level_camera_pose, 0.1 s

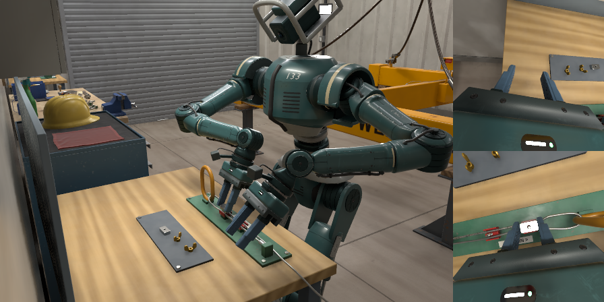R -18 507 1049, -38 91 -19, -50 -3 87, 35. L 12 442 758, -66 72 -23, -34 0 94, 54. Base. Camera 558, -1 31 95, 100 2 0
R496627512462591481450497587035 L503610439434572477466500594054 B500500500

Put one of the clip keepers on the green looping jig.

R495628512462591481450497587000 L503611439
